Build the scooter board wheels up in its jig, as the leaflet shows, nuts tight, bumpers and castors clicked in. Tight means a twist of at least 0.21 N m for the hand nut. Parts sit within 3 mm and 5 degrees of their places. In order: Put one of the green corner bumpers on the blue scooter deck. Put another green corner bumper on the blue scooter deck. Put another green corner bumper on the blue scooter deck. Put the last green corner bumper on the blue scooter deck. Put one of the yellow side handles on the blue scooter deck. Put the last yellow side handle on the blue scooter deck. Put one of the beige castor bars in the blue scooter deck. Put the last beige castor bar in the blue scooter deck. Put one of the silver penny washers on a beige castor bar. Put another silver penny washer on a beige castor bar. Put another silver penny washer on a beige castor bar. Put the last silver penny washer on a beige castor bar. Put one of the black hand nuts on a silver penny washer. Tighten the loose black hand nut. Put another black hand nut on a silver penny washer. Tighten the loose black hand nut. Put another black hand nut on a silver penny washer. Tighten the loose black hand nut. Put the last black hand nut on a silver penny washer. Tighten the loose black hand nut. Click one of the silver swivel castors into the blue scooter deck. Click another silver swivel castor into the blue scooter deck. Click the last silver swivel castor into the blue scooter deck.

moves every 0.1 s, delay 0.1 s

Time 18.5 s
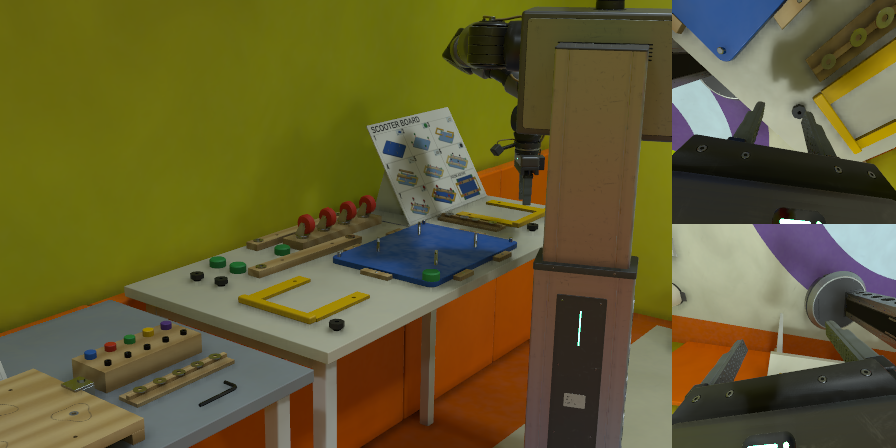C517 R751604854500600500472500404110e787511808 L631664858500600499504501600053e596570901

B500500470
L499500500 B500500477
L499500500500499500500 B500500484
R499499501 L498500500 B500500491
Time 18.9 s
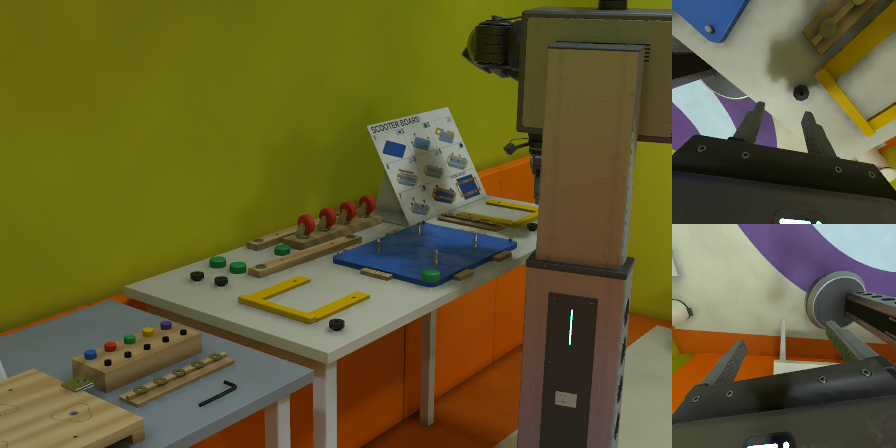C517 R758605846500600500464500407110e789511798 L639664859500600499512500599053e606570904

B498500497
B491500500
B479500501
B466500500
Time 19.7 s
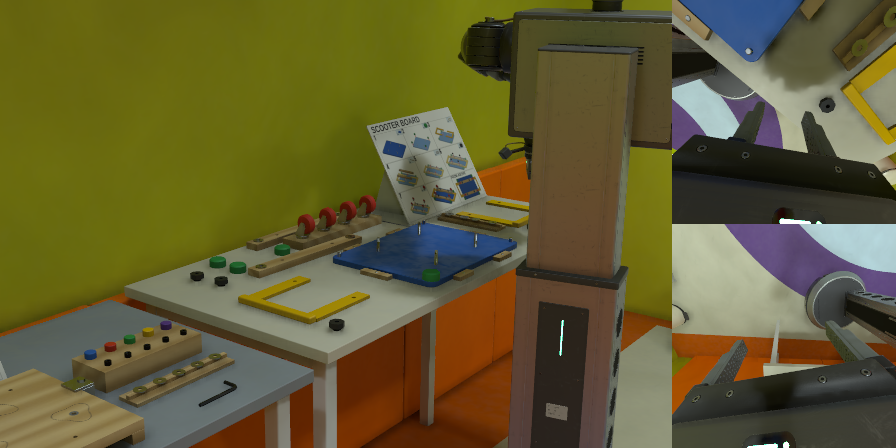C517 R749604824500600500463500407110e778510773 L629664838500600499512501599053e596570881

B435500500
B438500500
B443500499
B450500499
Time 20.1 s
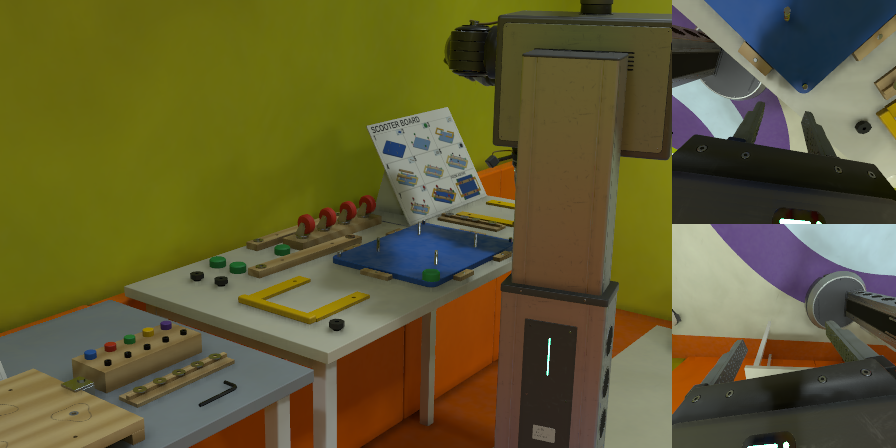C517 R737604799500600500463500407110e767510749 L618664814500600500512500599053e585570857

B460500500
B471500500
R501502504 B484500500
B494500503
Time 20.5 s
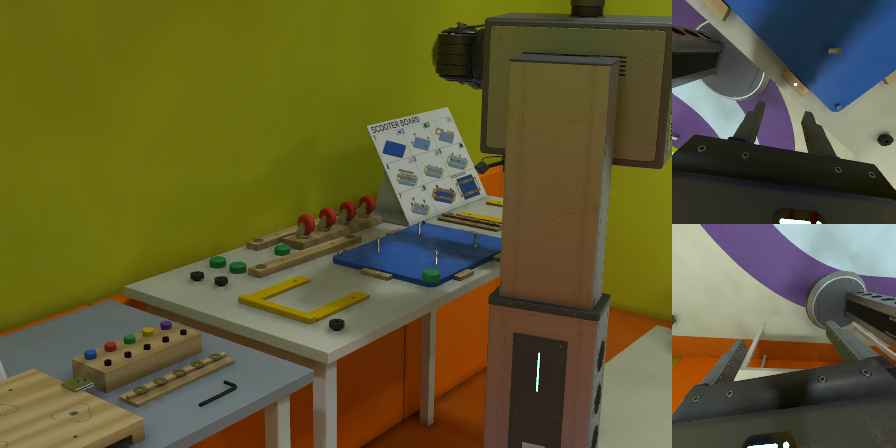C517 R730604784500600500463501407110e761510737 L611664799500600500512500599053e579570845

B500500514
B501500530
B500500546
R496498500 B500500558
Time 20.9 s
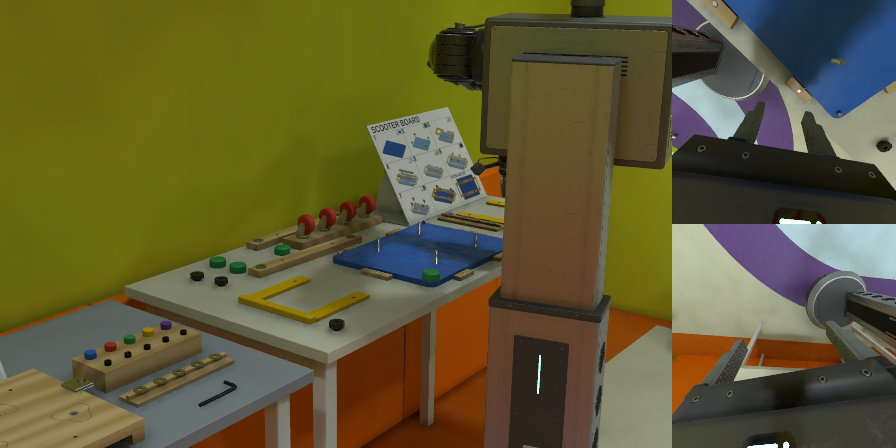C517 R727605791500600500468500405110e759511748 L607664798500600499507501600053e569570841

R496498500 L497499499 B500500566
B500500569
L500500500 B500500566
B501500561
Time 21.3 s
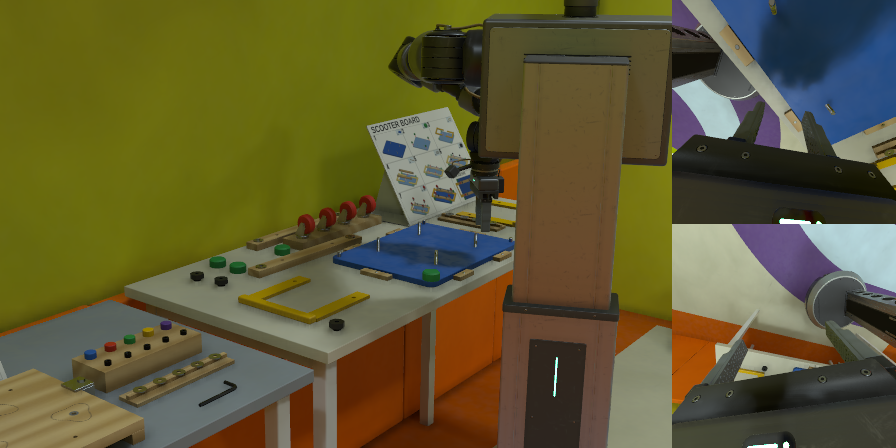C517 R707604810500600500487500401110e748510774 L588664793500600500487501599053e543570827

B500500550
B500500536
B500500520
R502500498
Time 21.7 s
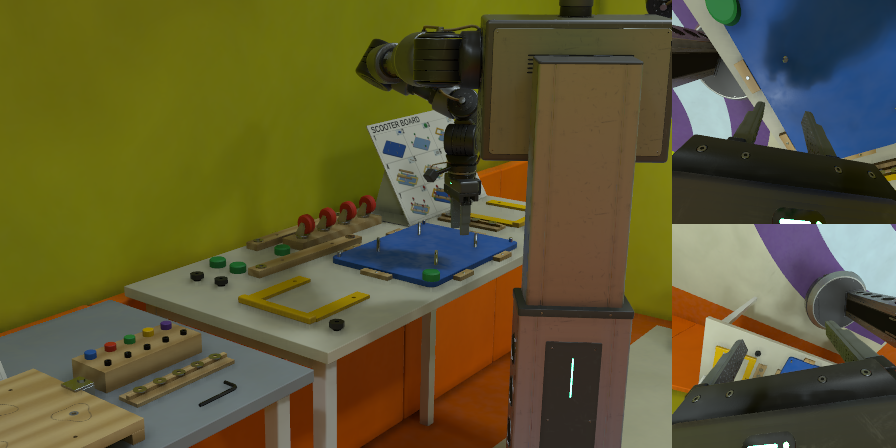C517 R692604820500600500501500400110e739510788 L577664788501600500474501596053e530570817

L502500501
hold
L501500500
hold
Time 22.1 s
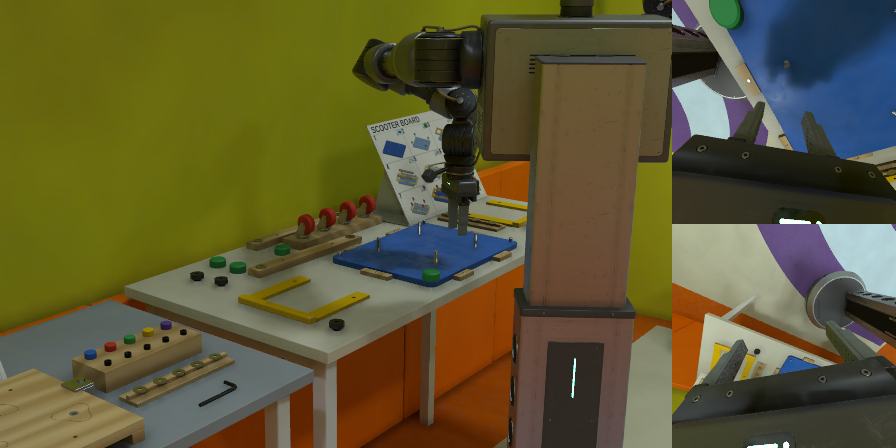C517 R693605820500600500501500400110e739511788 L577664788500600500473500596053e530570817

hold
hold
R501500500
hold
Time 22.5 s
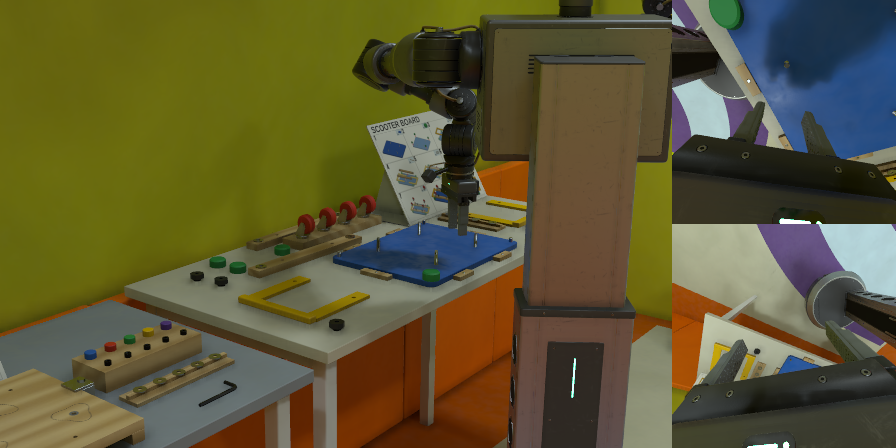C517 R692604820500600500501500400110e739510788 L577664788500600500473501596053e530570817

hold
hold
L491501503500500500507
L481503506
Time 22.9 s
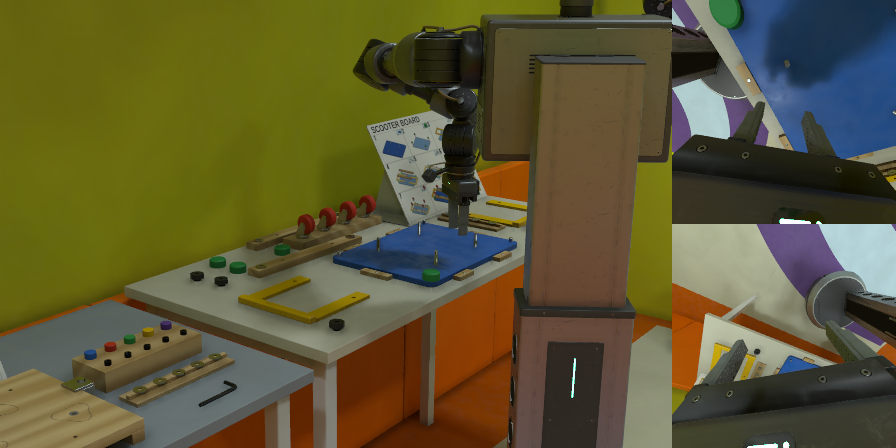C517 R693604820500600500501500400110e740510788 L577664788500600500474501596053e529570817

L467504511
L456503515500499500500
L445502518500498500500
L438502519500497500500
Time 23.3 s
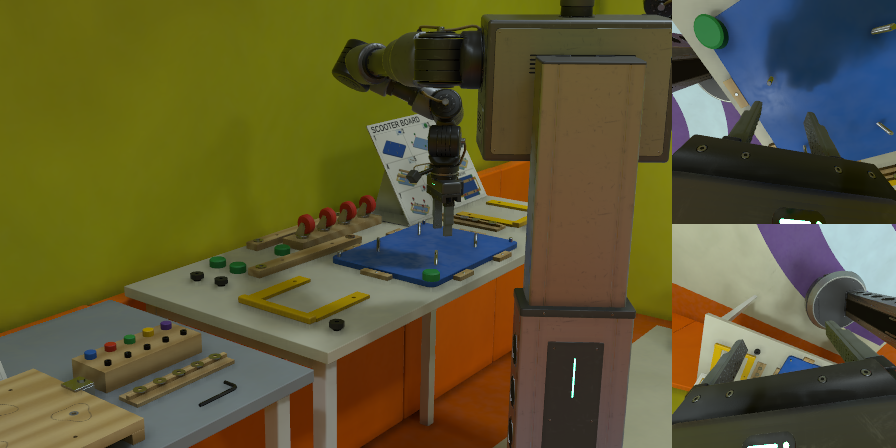C517 R693604820500600500501500400110e740511788 L566666791500600499473501596060e514569811

L434502520e433487450
L434502520500497500500e444486450
L435502520501494500500
L435502519501489500500
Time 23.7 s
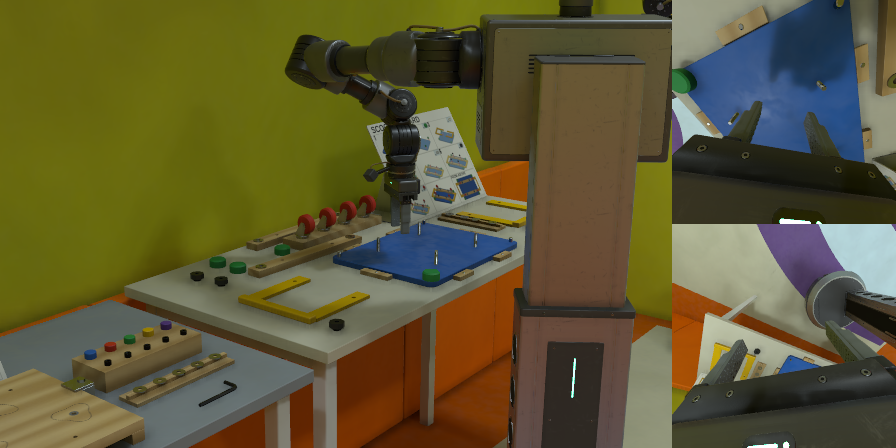C517 R692604820500600500501500400110e740511788 L537666800500600499469501595060e484564787

L434502519500481500500
L433503519500473501500
L434504519500468501500e483497471
L435504518501467501500e488497478
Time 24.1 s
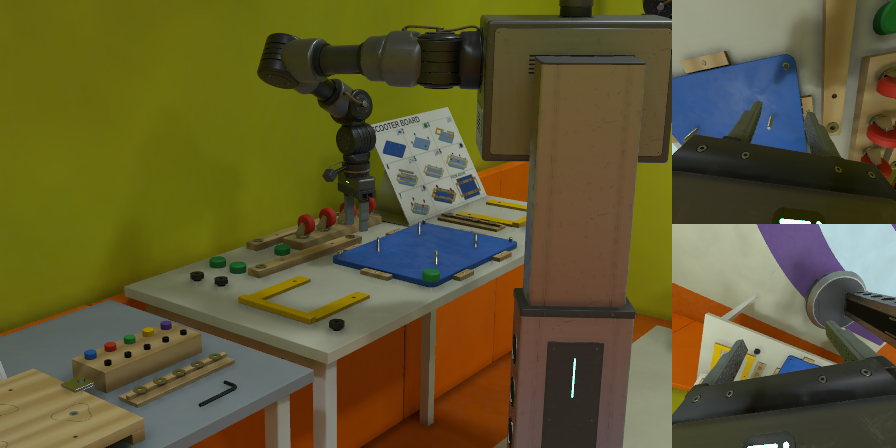C517 R692604820500600500501500400110e740511788 L514667806501600499447501585060e476563774

L436505518501468501500
L440506517501471501500
L448507514500478500500
L456507511500484500500
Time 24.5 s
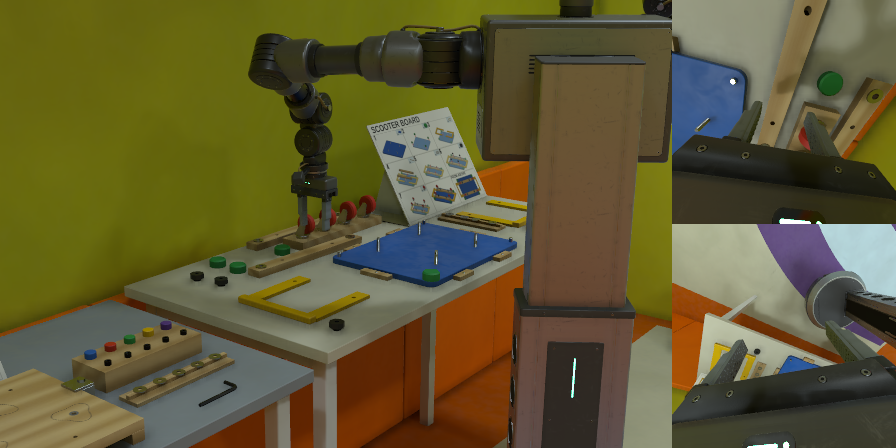C517 R693604820500600500501500400110e740511788 L486670813500600500414500551060e472563766

L468507508500491501500
L478506506501496501500
L488505503
L494504501
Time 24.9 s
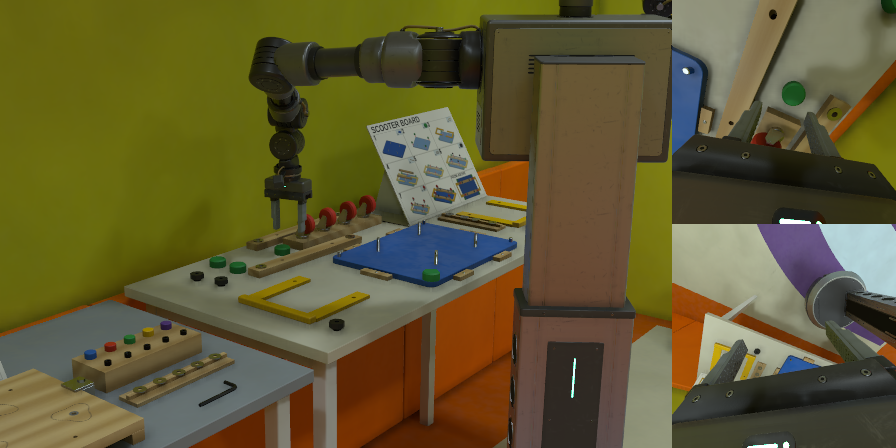C517 R692604820500600500501500400110e740511788 L473673816500600500409500541060e473565767

hold
hold
hold
L496503497
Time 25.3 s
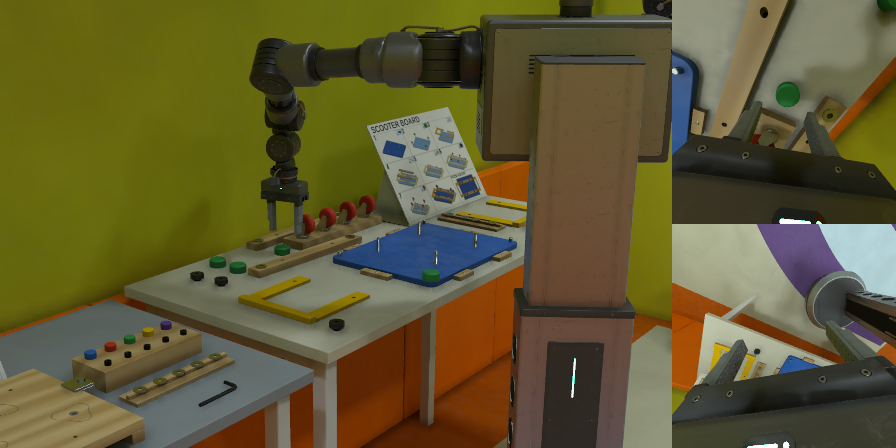C517 R692604820500600500501500400110e740511788 L473673816500600500409500541060e473565768

L492508494
L492516493
L495523495
L497524498e506510510
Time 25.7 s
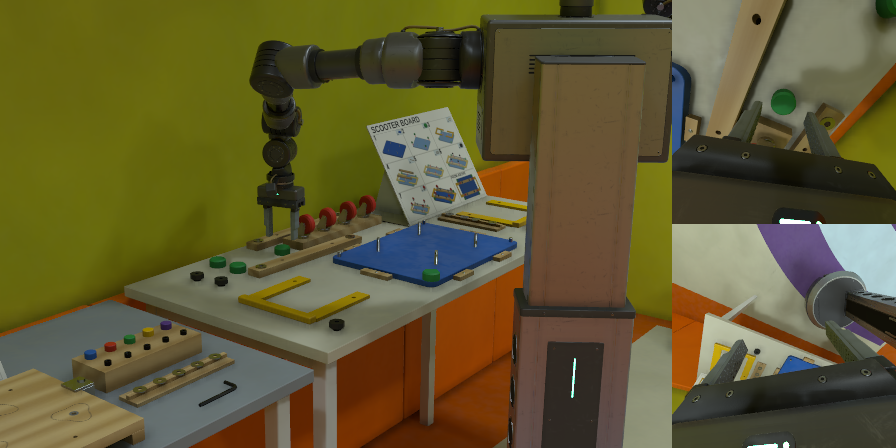C517 R692604820500600500501500400110e740511788 L470679814500600500409500541060e473568768

L499521500
L501514501500500500500
L501508500
hold
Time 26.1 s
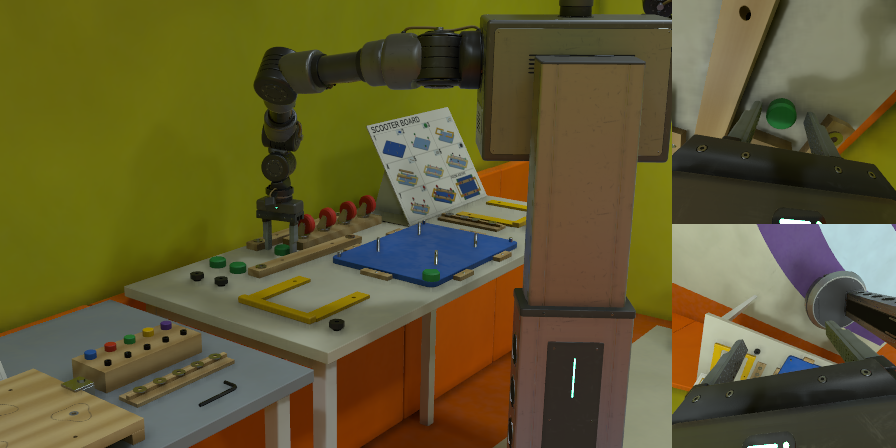C517 R693604820500600500501500400110e740510788 L470686814500600500409500541060e475571771

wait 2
L500500500
hold
L500500500500500500469
hold
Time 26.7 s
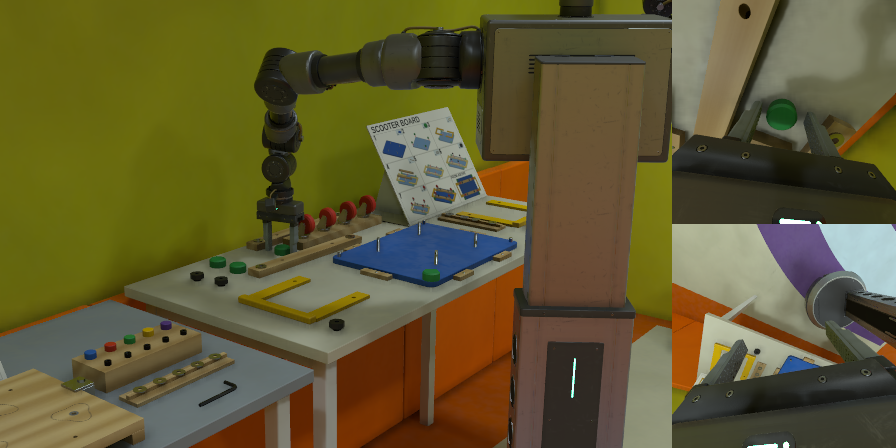C517 R693604820500600500501500400110e740510788 L470686814500600500409500541060e475571771

hold
hold
hold
hold
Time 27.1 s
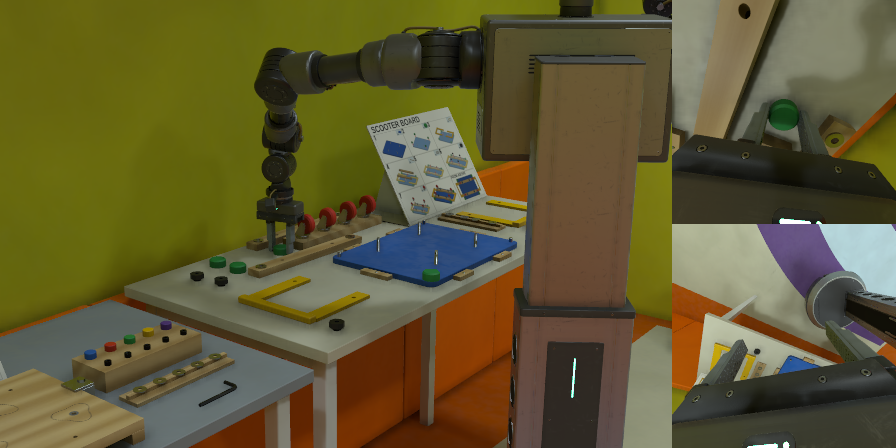C517 R693604820500600500501500400110e740510788 L470686814500600500409500541039e475571771

L500495499
L501487499
L509478498
L523474495500501500500
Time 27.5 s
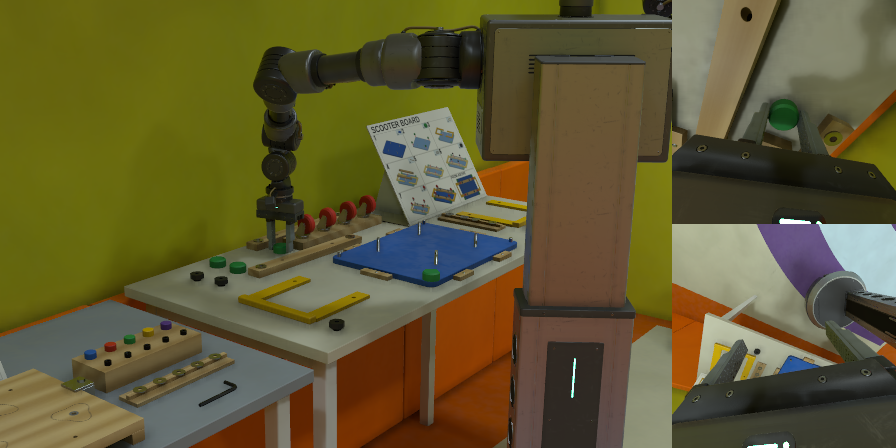C517 R692604820500600500501500400110e740510788 L470683814500600500409500541039e474568769

L539475495500504500500
L553479499500509500500
L562485506499513500500e508493517
L564490513499516500500e516495531
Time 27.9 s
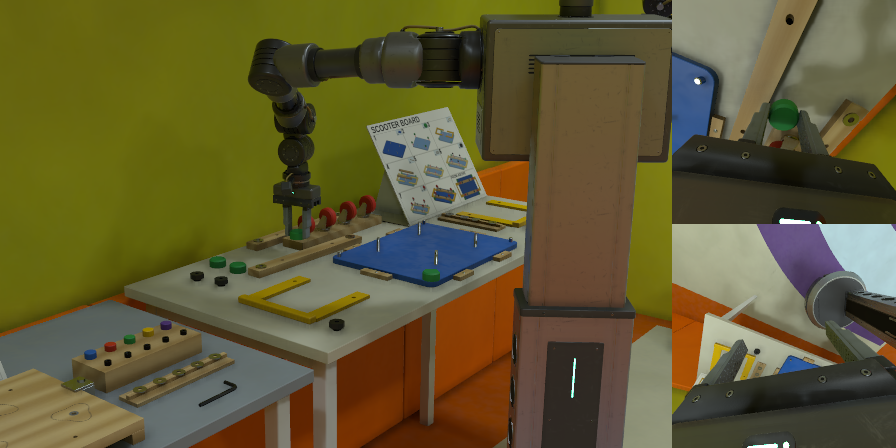C517 R692604820500600500501500400110e739511788 L487673813500600501412499548039e473565769

L563493521499518500500
L561494526499522499500
L560496530500527499500
L557496533500531500500
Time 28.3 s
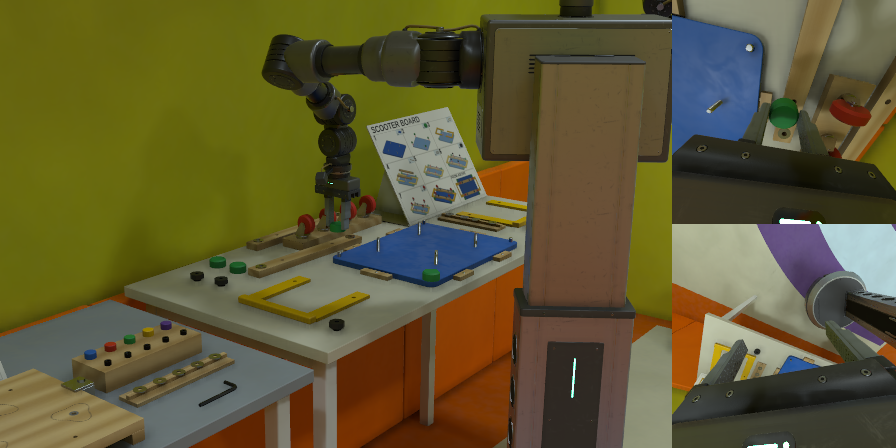C517 R693604820500600500501500400110e739510788 L508671820500600500426500567039e480564781

L555497536500534500500e544498547
L554497539500538500500e549496546
L553498540501540500500e551497542
L553498542501541500500e554496537
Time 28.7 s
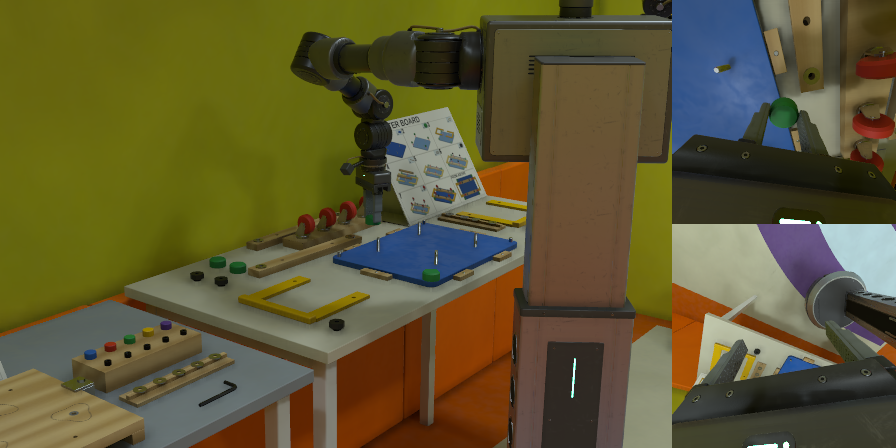C517 R692604820500600500501500400110e739510788 L532670837500600499470501595039e502563803

L551500541500539500500
L548502541500535500500
L543506535500528500500
L538509530501521500500
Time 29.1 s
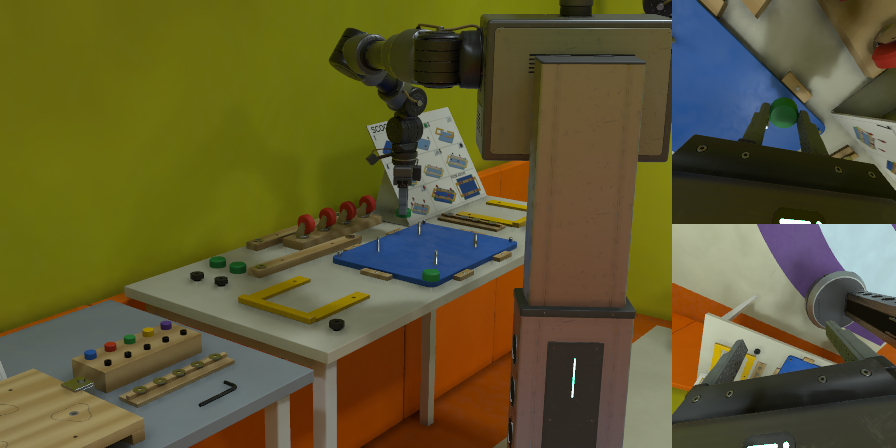C517 R693604820500600500501500400110e739510788 L550670852500600499516501599039e519563814

L527512521501514500500
L517514513
L508512506501502500500
L503508502
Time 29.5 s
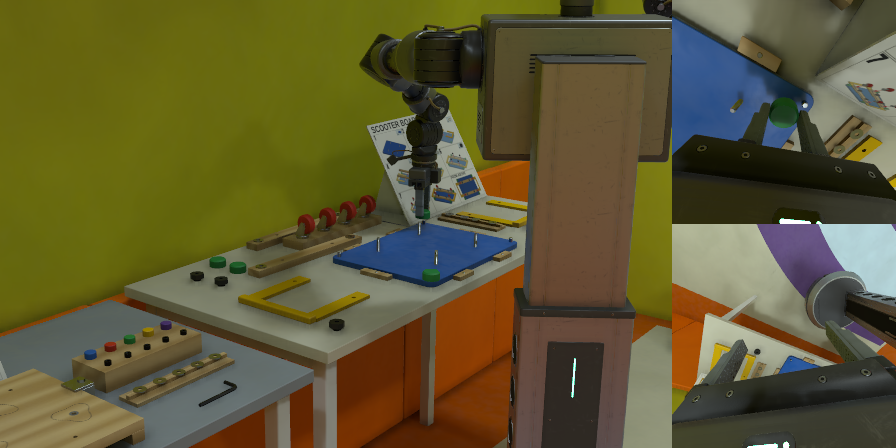C517 R693604820500600500501500400110e739510788 L562675862500600500537500593039e536569819

L500504500
hold
hold
L500500500
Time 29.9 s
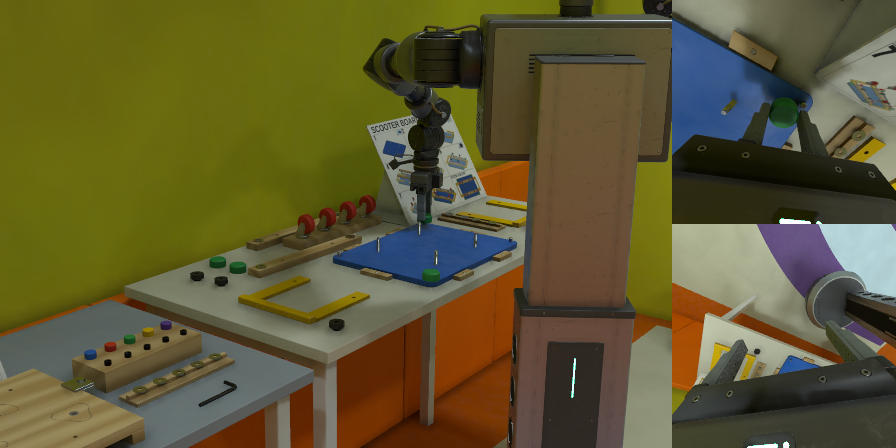C517 R693604820500600500501500400110e740510788 L562677862500600500537500593039e537570819

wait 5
L500499500
L500498501
L500499503500501500500
L500499505
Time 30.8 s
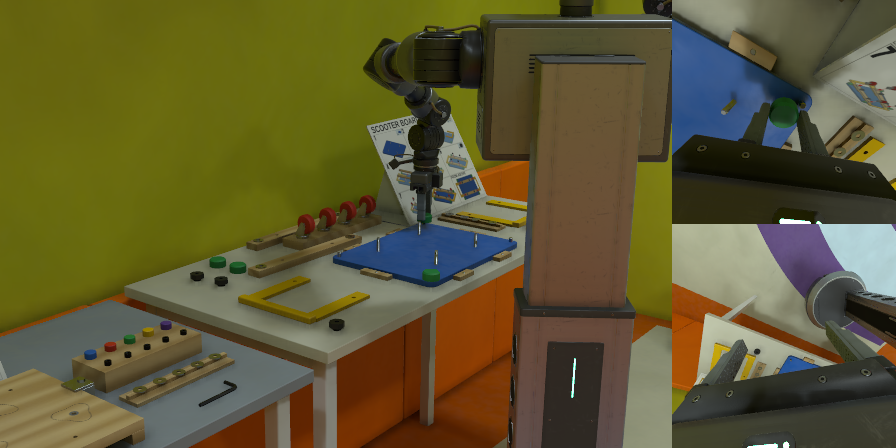C517 R693604820500600500501500400110e740510788 L562676862500600500538500593039e537570819

L501500506
L500500507
L500500506
L500499506
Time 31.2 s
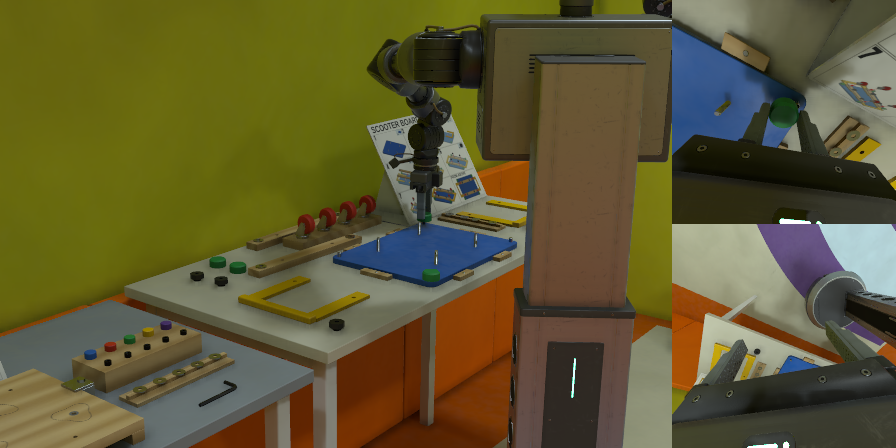C517 R693604820500600500501500400110e740510788 L562677865500600500538500593039e539571820

L500499506e504505500
L500500507
L500501506
L500500506
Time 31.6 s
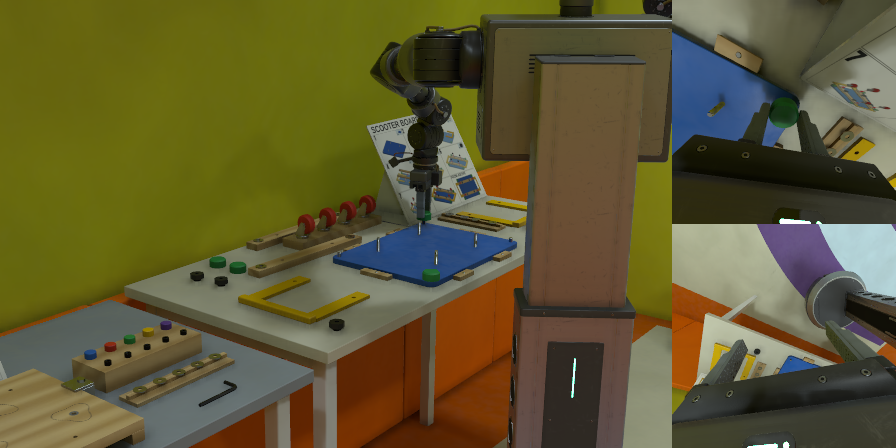C517 R693604820500600500501500400110e739510788 L562676868500600500538500592039e542572820

L500500505
L500502504
L500505502
L500506500
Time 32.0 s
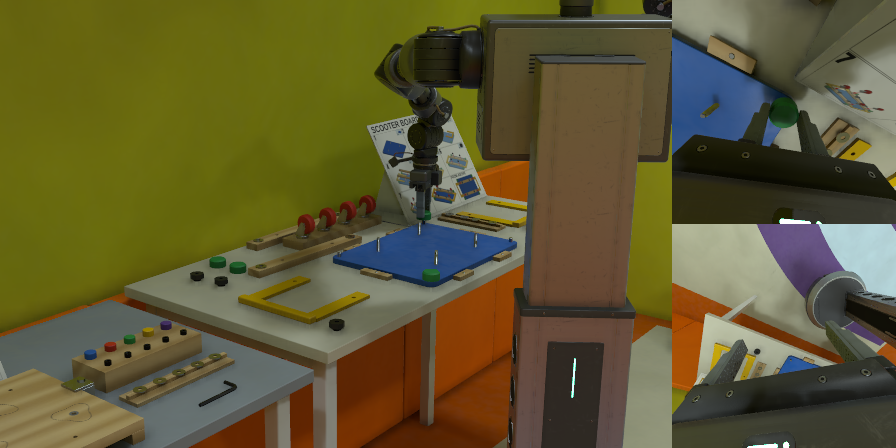C517 R693604820500600500501500400110e739510788 L562677869500600500538500592039e544574820

L500506500
L500506500
L500506500
L500506500
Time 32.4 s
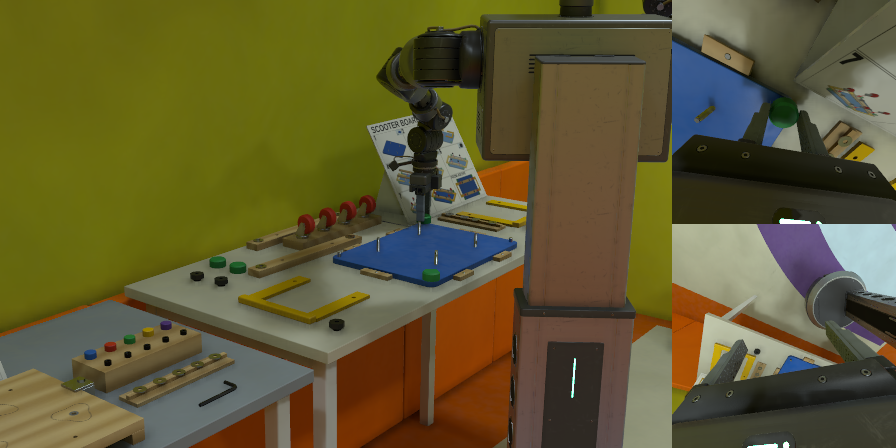C517 R693604820500600500501500400110e739510788 L562680869500600500538500592039e545576820

L500506500
L500505500
L500507500
L500508500
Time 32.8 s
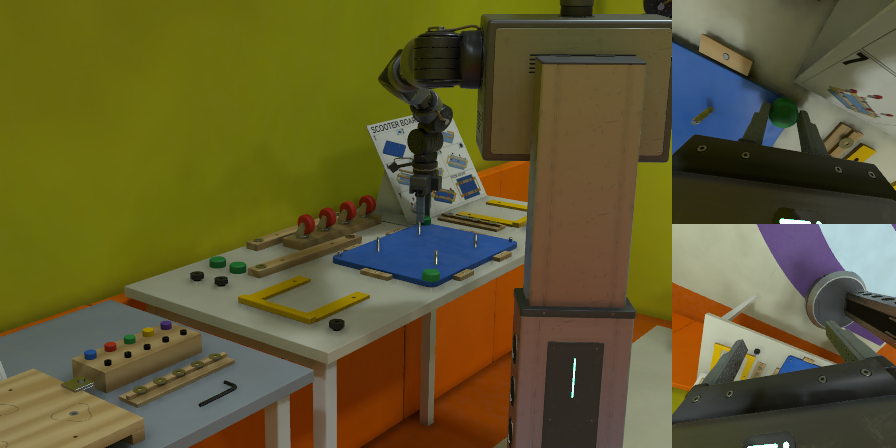C517 R693604820500600500501500400110e739510788 L562680869500600501538500593039e546577820

L500509500
L500510499
L500501501
hold
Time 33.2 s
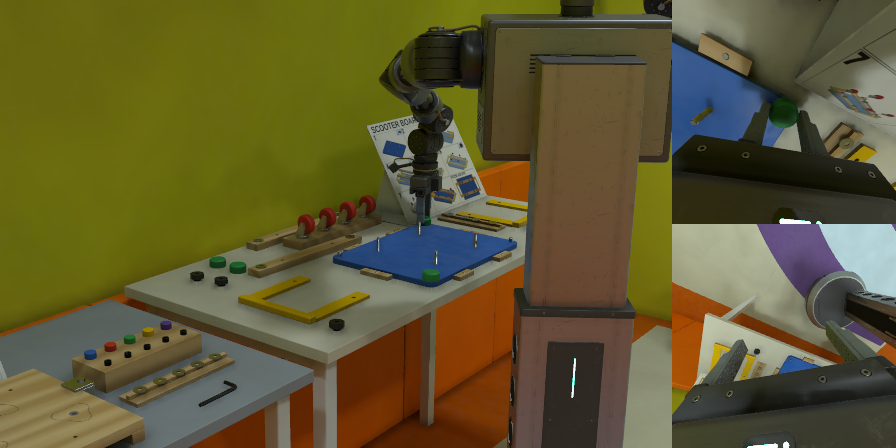C517 R693604820500600500501500400110e740511788 L562681869499600501538500593039e546577820

hold
hold
hold
hold
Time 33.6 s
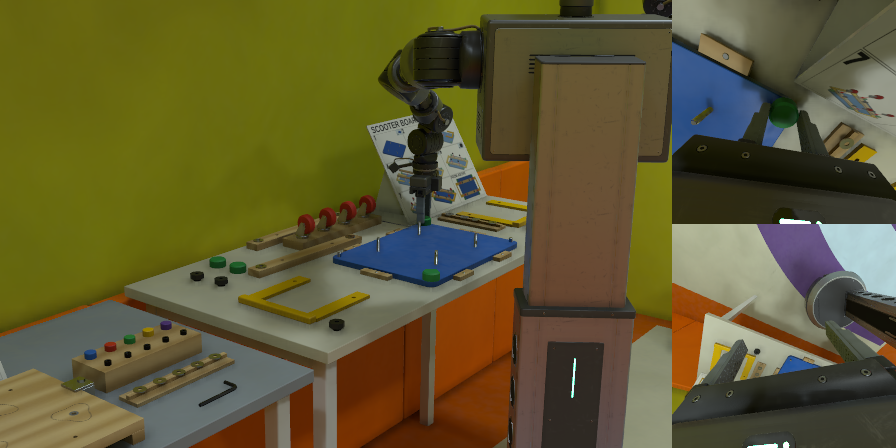C517 R693604820500600500501500400110e740510788 L562681869500600500538500593039e546577820

L500500500
hold
L500499500
hold
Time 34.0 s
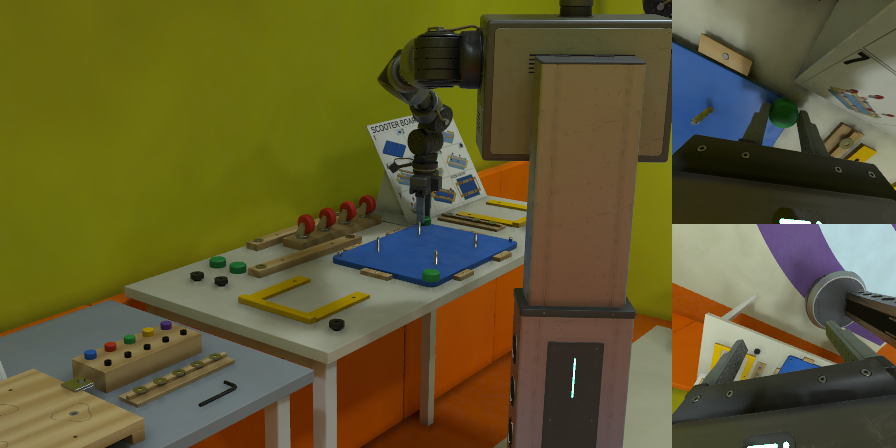C517 R693604820500600500501500400110e740510788 L562681869500600500538500592039e545577820

hold
hold
L500499500500500499521
hold
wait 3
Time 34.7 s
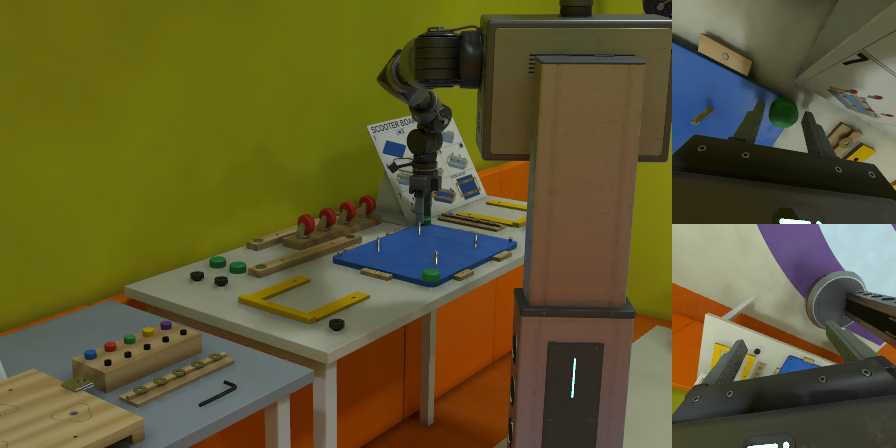C517 R693604820500600500501500400110e740510788 L562680869500600500538500593060e545576820

hold
L500499500
L499492499
L498482498
L489473492500499500500
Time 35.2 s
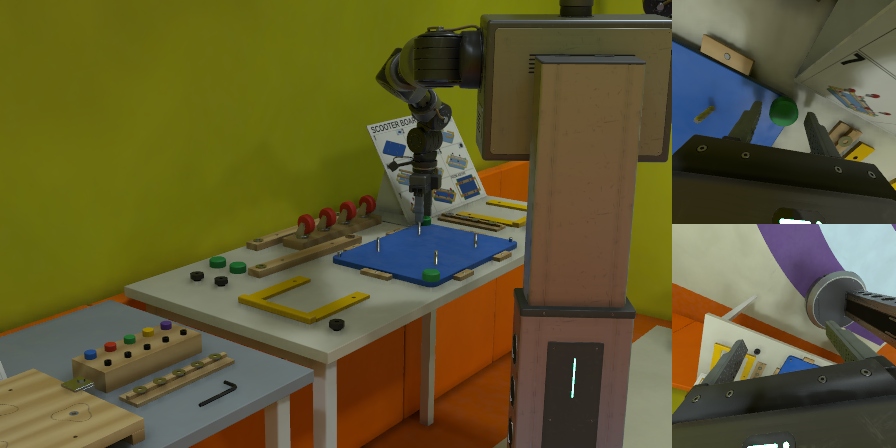C517 R693604820500600500501500400110e740510788 L562677869500600500538499592060e543574820

L478470484
L464473474499498500500
L455480466499497500500
L448487461499496500500
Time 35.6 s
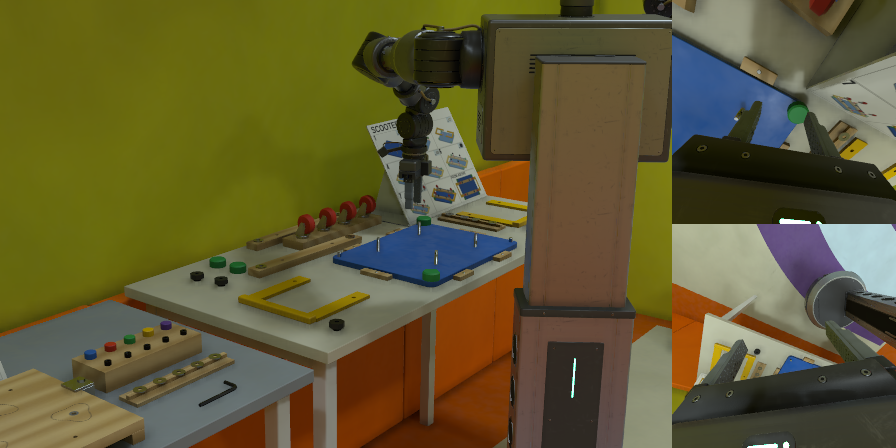C517 R693604820500600500501500400110e740510788 L553668862500600500536500593060e529566818

L447491460500497500500e440484472
L448494461500497500500
L448496460499496500500
L448497460499496500500
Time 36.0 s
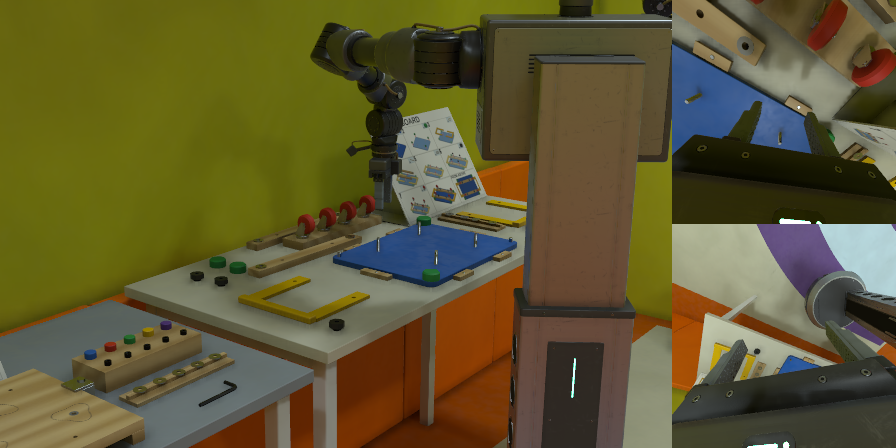C517 R693604820500600500501500400110e740510788 L530664844500600500531500595060e501559803

L447498460499496500500
L446499460500496500500e454503454
L447500460500496500500
L447500460499496500500
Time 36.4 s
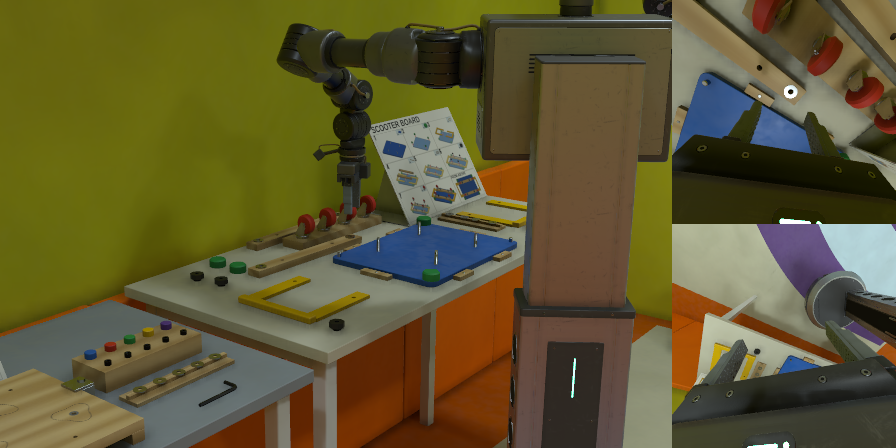C517 R692604820500600500501500400110e740510788 L509664828500600500526500597060e483559784

L448501461499496500500
L448501461500495500500
L448502460500496500500
L448502460500496500500
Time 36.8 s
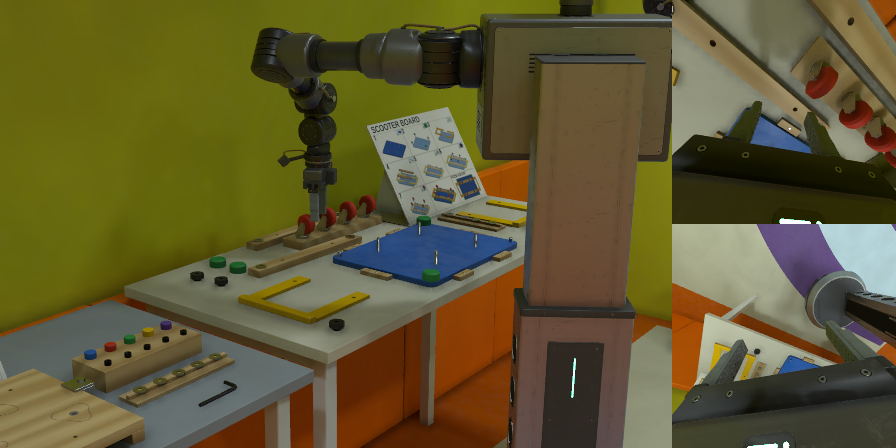C517 R693604820500600500501500400110e740510788 L488664811500600500520500598060e471560764

L447503460500496500500
L448504461500497500500
L448505461500497500500
L450506463
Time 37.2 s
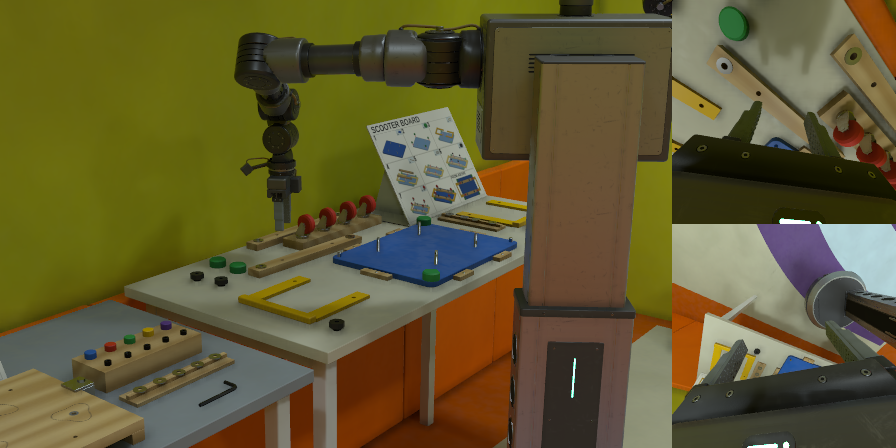C517 R692604820500600500501500400110e740510788 L468666795501600500515500599060e466561745

L453507464
L459510469500499500500
L466512475
L476513483
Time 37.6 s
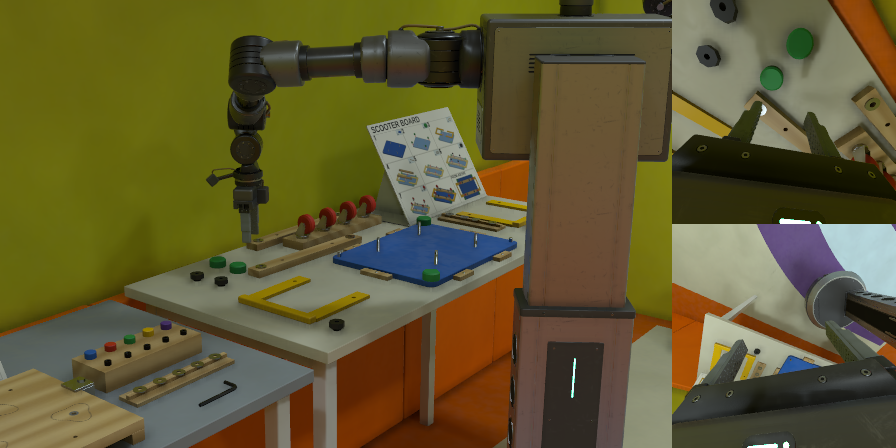C517 R692604820500600500501500400110e740510788 L451669782501600500514500599060e464561736

L486513489
L494510495
L498505499
L500502500
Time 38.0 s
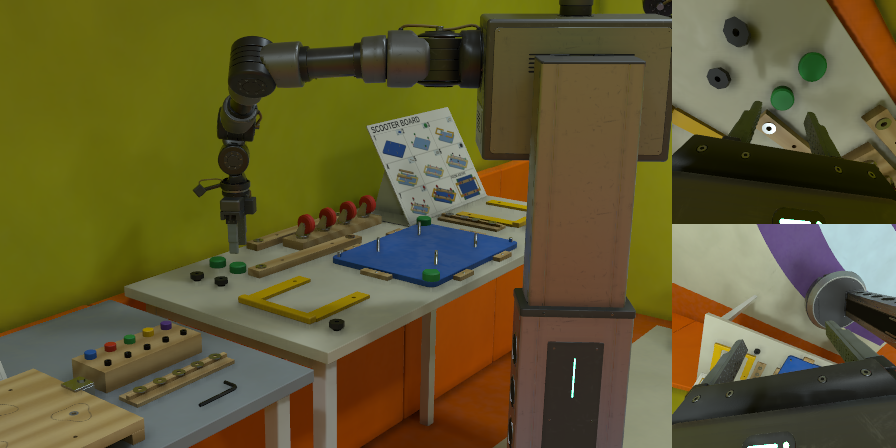C517 R692604820500600500501500400110e740510788 L447673779501600500514500599060e464562737

hold
hold
hold
L499511499
L499523497500501501500
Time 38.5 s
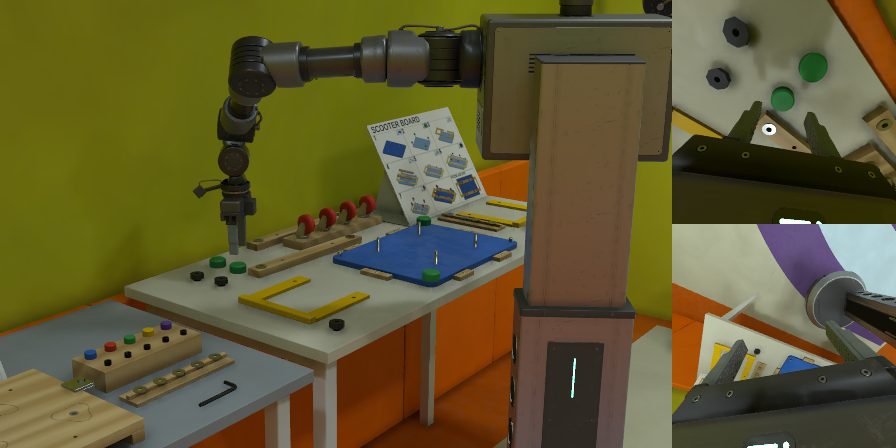C517 R692604820500600500501500400110e739510788 L448674779501600500514500599060e464562737

L499528497
L500525499e504511515
L499517500500500500500e503510509
L500510499
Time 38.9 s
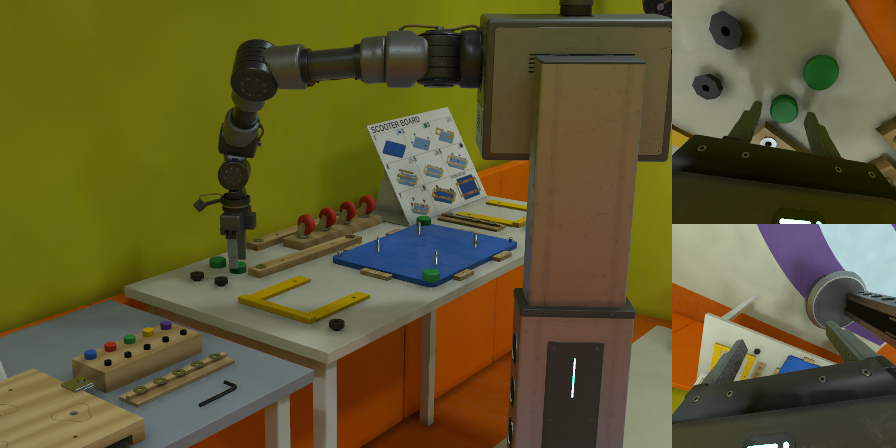C517 R692604820500600500501500400110e740510788 L447683779500600500515500599060e466565744

hold
L501501500
hold
hold
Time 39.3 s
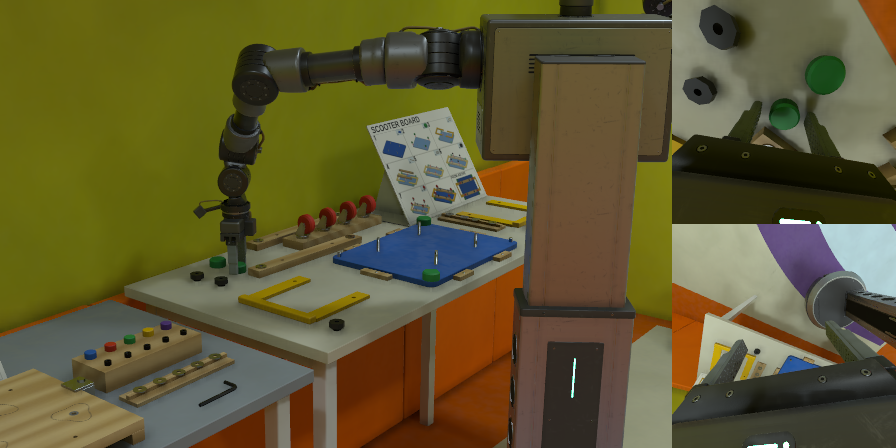C517 R693604820500600500501500400110e740510788 L447686779500600500515500599060e466567745

L500500500500500500469
hold
hold
hold
hold
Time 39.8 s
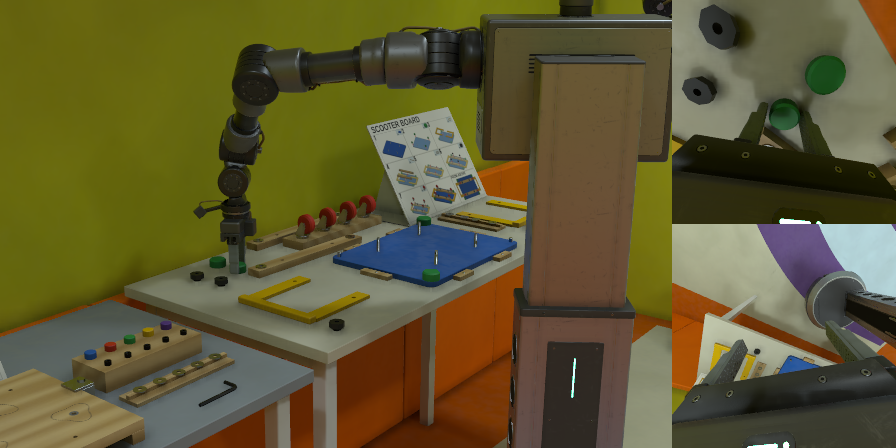C517 R692604820500600500501500400110e740510788 L447686779500600500515500599039e466567745

hold
L500495500
L500488500500501500500
L507479500500504500500
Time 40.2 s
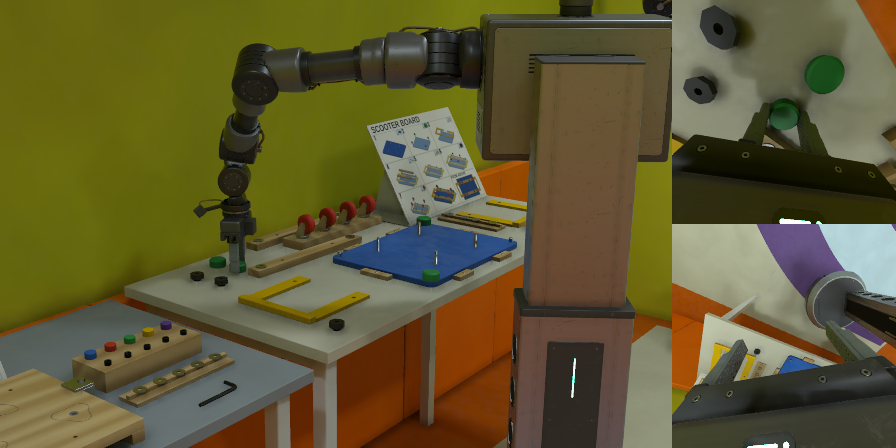C517 R692604820500600500501500400110e740510788 L447685779500600500515500599039e466566744

L518473502500508500500
L533472505500513500500
L546477507500518500500
L556483509499522499500
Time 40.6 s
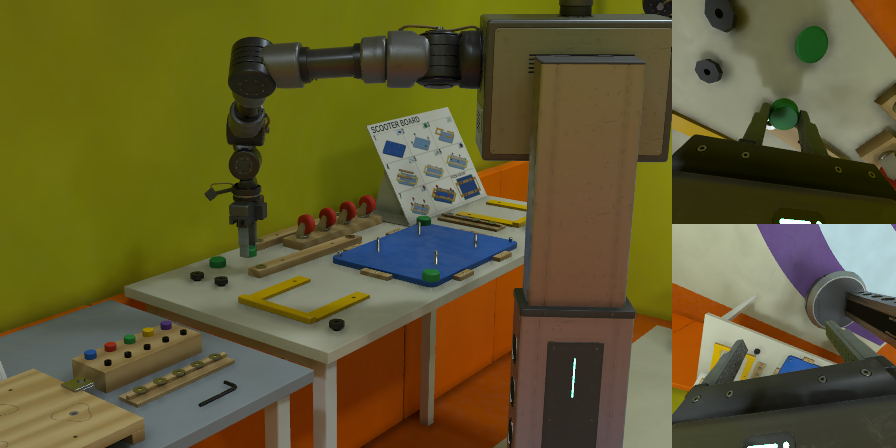C517 R692604820500600500501500400110e739510788 L458674781500600500531500595039e464562736

L559489510499524499500
L560492510500525499500
L560495509500526500500
L560497509500524500500
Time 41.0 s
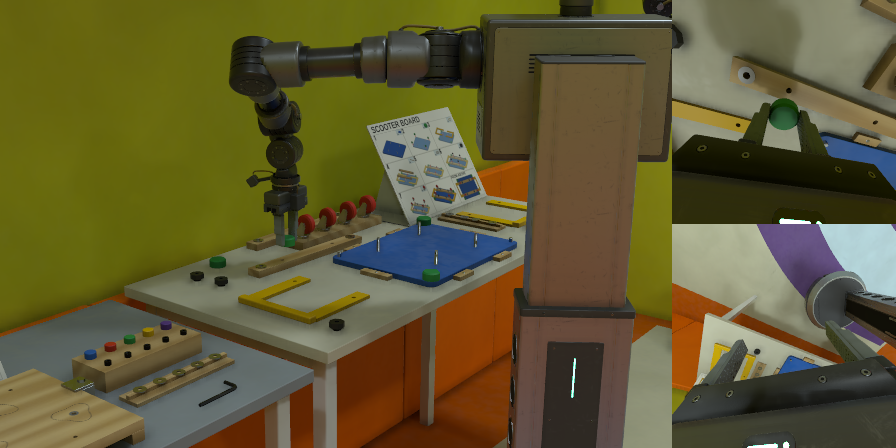C517 R692604820500600500501500400110e739510788 L482670785500600500561500579039e465562740

L557499508500521500500
L551503508500515499500e509507535
L543509507500510499500
L531513505500505499500
